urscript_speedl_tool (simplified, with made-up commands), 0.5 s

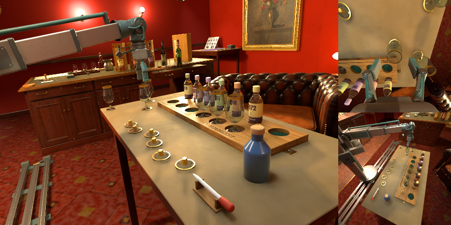R -138 159 1024, 0 100 0, -44 0 90, 69. Base. Camera 309, -3 31 95, 100 9 0

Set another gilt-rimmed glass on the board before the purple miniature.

speedl(in_tool([0.000, -0.002, 0.037, 0.00, -0.02, 0.00]), a=5)
rq_move(71)
set_base([0.000, 0.000, 0.000])
